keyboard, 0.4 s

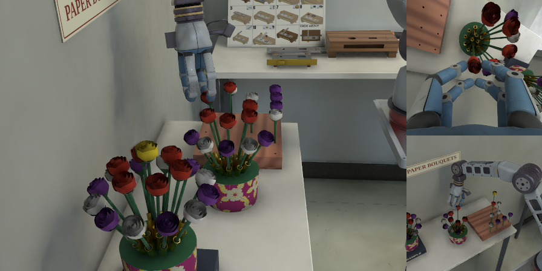R -26 371 886, 8 97 -21, 25 -23 -94, 22, tips 18 -18 146, 18 20 146, -18 8 142, -18 -8 142. Camera 575, -2 47 88, 100 5 0

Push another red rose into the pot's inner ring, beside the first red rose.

> a9 r22 w21 z12 thumb 0 -8 0 index 0 8 0 middle 0 11 2 ring 0 -11 2
